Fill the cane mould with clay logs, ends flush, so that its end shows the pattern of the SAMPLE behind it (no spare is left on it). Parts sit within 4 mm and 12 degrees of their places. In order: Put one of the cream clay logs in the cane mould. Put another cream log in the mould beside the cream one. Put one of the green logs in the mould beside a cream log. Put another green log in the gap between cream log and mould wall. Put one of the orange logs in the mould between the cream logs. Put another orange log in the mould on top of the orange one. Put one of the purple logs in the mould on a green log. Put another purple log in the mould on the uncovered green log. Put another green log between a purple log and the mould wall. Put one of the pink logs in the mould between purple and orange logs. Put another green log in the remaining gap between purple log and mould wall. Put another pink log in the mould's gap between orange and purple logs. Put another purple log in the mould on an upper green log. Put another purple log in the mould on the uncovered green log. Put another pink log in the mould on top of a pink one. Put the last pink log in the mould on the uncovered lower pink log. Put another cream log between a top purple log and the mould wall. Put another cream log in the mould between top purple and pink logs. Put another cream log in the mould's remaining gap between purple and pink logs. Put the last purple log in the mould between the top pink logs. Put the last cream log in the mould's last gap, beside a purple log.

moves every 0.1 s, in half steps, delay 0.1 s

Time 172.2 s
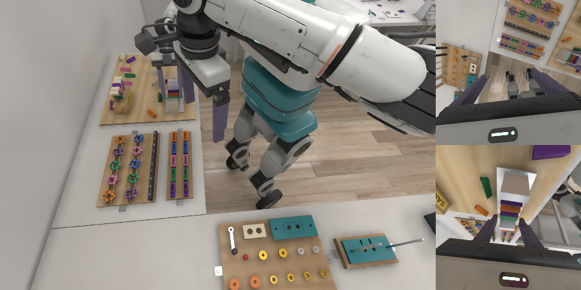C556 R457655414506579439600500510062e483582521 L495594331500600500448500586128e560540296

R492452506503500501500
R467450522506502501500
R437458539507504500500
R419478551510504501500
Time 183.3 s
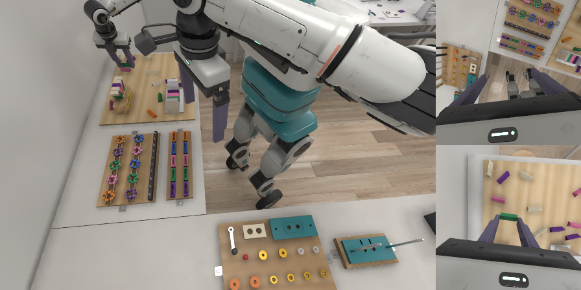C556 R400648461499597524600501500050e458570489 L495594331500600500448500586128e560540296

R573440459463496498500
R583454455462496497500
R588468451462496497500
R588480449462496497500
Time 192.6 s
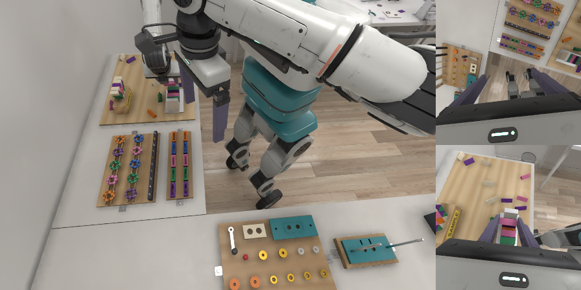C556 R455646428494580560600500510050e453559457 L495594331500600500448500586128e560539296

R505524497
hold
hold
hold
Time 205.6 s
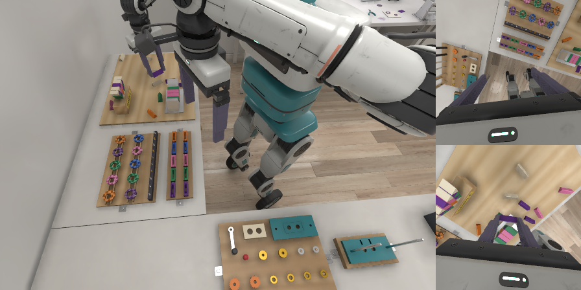C556 R440643439506600501578495562050e468571506 L495594331500600500448500586128e560540296

R532506455493534504500
R531506453497534502500
R531506453498534501500
R531508453498534501500
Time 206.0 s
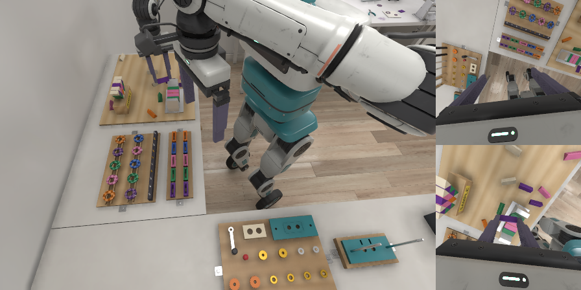C556 R447644429502600497591500540050e467570504 L495594331500600500448500586128e560540296

R532510455497534499500
R531512456497532499500e482486469
R528516460499526498500e481486464
R523518463499520498500
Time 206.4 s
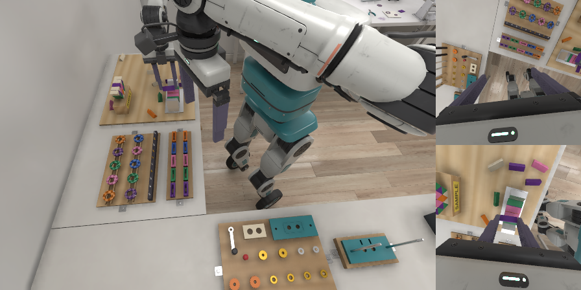C556 R454647419501600496599500517050e462568497 L495594331500600500448500586128e560540296

R516512477
R506504494498502501500
hold
hold
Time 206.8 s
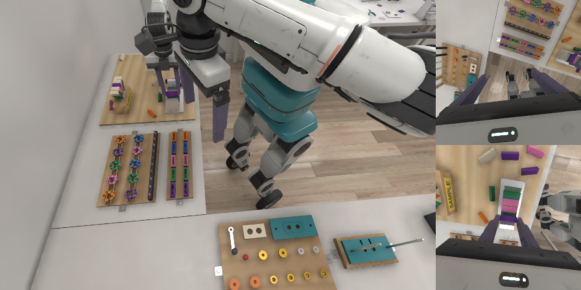C556 R457649415500600495599500510050e460567492 L495594331500600500448500586128e560540296

R500514500
R500526500
R498524501
R500516500
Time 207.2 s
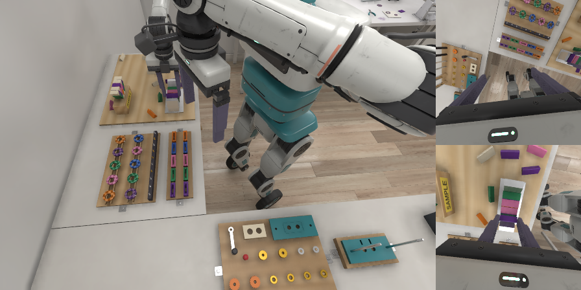C556 R457652415501600495599500510050e459568492 L495594331500600500448500586128e560540296

R500508500
hold
hold
R500500500500500500512
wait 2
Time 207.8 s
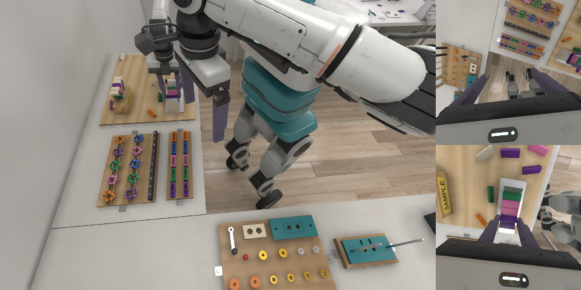C556 R457654415500600495599500510050e459569492 L495594331500600500448500586128e560540296

hold
hold
hold
R500488500
R500464500
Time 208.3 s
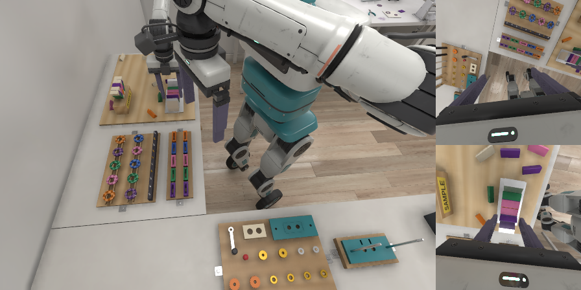C556 R457654415500600495599500510062e459569492 L495594331500600500448500586128e560540296

R502444511500498500500
R508432533503492501500
R511438557504488499500
R516456575504486499500
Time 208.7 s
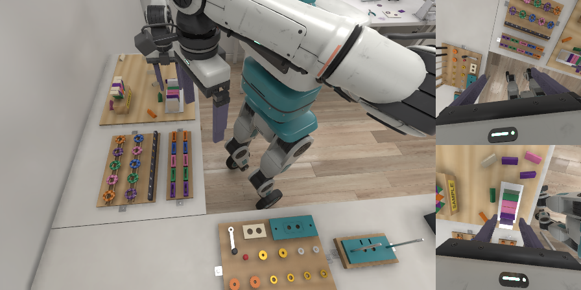C556 R458643418500600495599501513062e462567496 L495594331500600500448500586128e560540296

R520478588504486499500
R520498592503486501500
R518518589504486499500
R518538582504486499500
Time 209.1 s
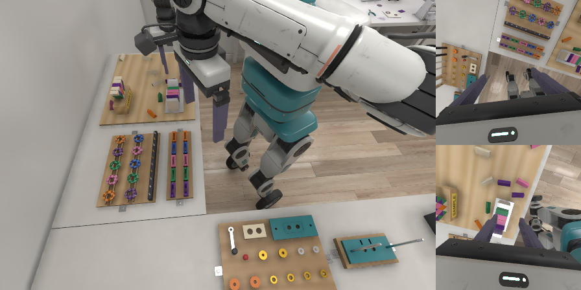C556 R461637437500600497597501523062e474573513 L495594331500600500448500586128e560540296

R514558565504488499500
R509576539503492501500
R505580518503494501500
R502570506
